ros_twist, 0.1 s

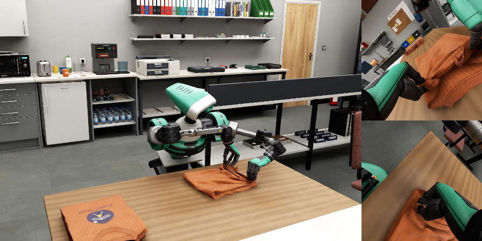R 413 108 51, 0 -35 -94, 1 94 -35, 0, tips 15 36 124, 22 50 126, 3 51 126, -12 47 122, -28 49 109. L 617 121 53, 0 -34 -94, 1 94 -34, 0, tips 15 -36 124, 21 -49 125, 5 -48 126, -13 -47 122, -27 -49 109. Base. Camera 1982 -947 819, -87 42 -26, 43 90 1

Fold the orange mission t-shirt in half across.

right_twist: {linear: {x: -0.003, y: 0.006, z: -0.011}, angular: {x: -0.44, y: 0.00, z: 0.00}}
right_gripper: {position: 0.000}
right_thumb: {thumb_x: 0.000, thumb_y: 0.000, thumb_z: 0.000}
right_index: {index_x: 0.000, index_y: 0.000, index_z: 0.000}
right_middle: {middle_x: 0.000, middle_y: 0.000, middle_z: 0.000}
right_ring: {ring_x: 0.000, ring_y: 0.000, ring_z: 0.000}
right_little: {little_x: 0.000, little_y: 0.000, little_z: 0.000}
left_twist: {linear: {x: 0.007, y: -0.007, z: -0.010}, angular: {x: -0.44, y: -0.03, z: 0.01}}
left_gripper: {position: 0.000}
left_thumb: {thumb_x: 0.000, thumb_y: 0.000, thumb_z: 0.000}
left_index: {index_x: 0.000, index_y: 0.000, index_z: 0.000}
left_middle: {middle_x: 0.000, middle_y: 0.000, middle_z: 0.000}
left_ring: {ring_x: 0.000, ring_y: 0.000, ring_z: 0.000}
left_little: {little_x: 0.000, little_y: 0.000, little_z: 0.000}
cmd_vel: {linear: {x: 0.000, y: 0.000}, angular: {z: 0.00}}
